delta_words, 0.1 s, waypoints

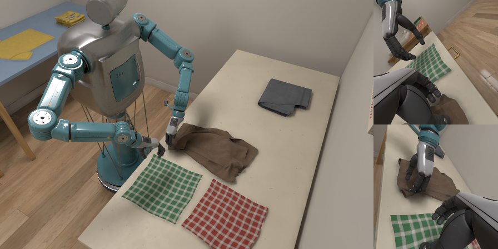R -156 970 773, 0 100 0, 97 0 26, 48, tips 15 15 124, 21 78 125, 4 79 125. L -71 1031 919, 0 100 0, 33 0 95, 37, tips 15 -21 124, 21 -73 126, 4 -72 125. Base. Camera 1852, 0 71 71, 100 0 0

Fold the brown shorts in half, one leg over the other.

R away 1 cw 1 open 1t500500500i501500500m500500500 L left 1 down 28 near 3 tipaway 0 open 1t499501500i501500500m500500501 B500500500
